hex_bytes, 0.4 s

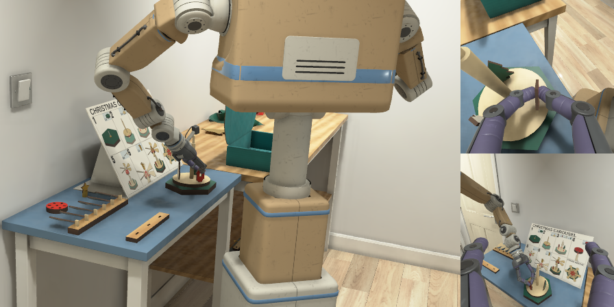R 174 215 2005, -98 7 -19, -18 2 98, 126, tips 0 -74 146, 0 74 147. L -56 592 1930, 48 68 55, 73 5 -69, 0, tips 0 7 145, 0 -7 146. Base. Camera 1467, 2 27 96, 100 -7 0

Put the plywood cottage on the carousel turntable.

8008008008008008000008008008008008008007F77F080B7F27F97F1FFF800800800800800800800800800
